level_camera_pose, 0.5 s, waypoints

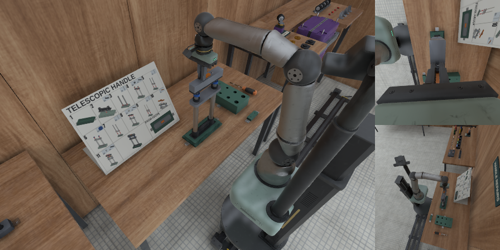R 63 568 794, 0 100 0, -75 0 66, 7. Base. Camera 1633, 0 74 67, 100 0 0
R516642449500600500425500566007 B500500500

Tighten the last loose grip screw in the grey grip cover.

R516642449500600500520500598000
